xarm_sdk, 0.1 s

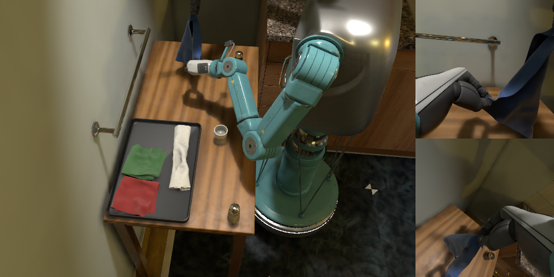R 525 -79 314, 5 16 -99, 27 -95 -14, 0, tips 15 43 122, 21 55 125, 5 54 124. L 493 21 149, 43 -60 -67, -86 -51 -9, 0, tips 13 -39 125, 18 -49 125, 5 -48 125. Base. Camera 83 983 1107, 20 -56 -81, -94 -34 0
right.set_servo_cartesian([525.4, -78.5, 314.4, -171.7, -5.4, 15.0])
right.set_gripper_position(0)
right.move_thumb(14.8, 43.5, 122.3)
right.move_index(21.1, 54.8, 124.9)
right.move_middle(4.6, 54.0, 123.9)
left.set_servo_cartesian([492.7, 21.4, 149.4, -172.1, -47.4, -65.0])
left.set_gripper_position(0)
left.move_thumb(12.6, -38.9, 124.6)
left.move_index(17.9, -49.4, 125.0)
left.move_middle(4.7, -48.4, 125.1)
base.move(0.0, 0.0, 0.0)

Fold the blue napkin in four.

right.set_servo_cartesian([520.5, -78.2, 310.0, -167.2, -4.4, 14.7])
right.move_thumb(16.8, 57.0, 116.5)
right.move_index(20.2, 43.7, 119.8)
right.move_middle(4.9, 50.7, 122.6)
left.set_servo_cartesian([486.1, 35.3, 157.5, -170.2, -41.4, -67.7])
left.set_gripper_position(4)
left.move_thumb(17.5, -60.8, 116.0)
left.move_index(19.6, -34.7, 118.4)
left.move_middle(4.9, -42.1, 121.8)
base.move(-0.1, 0.0, 0.0)
